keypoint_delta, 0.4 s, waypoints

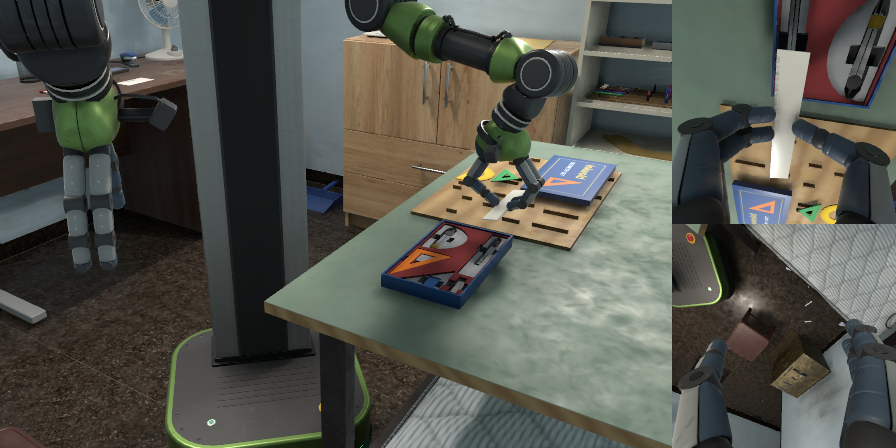R -242 269 598, 0 100 0, 18 0 -98, 126, tips 0 -75 146, 12 74 147, -12 74 147. L 284 423 992, 10 99 -8, -84 13 53, 16, tips 0 16 129, 12 -16 131, -12 -16 131. Base. Camera 1247, 0 41 91, 100 1 0

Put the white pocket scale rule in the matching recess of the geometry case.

R501500499500501500500501500 L461518417500499493476505509t500496498i500504498m500504498 B500500500
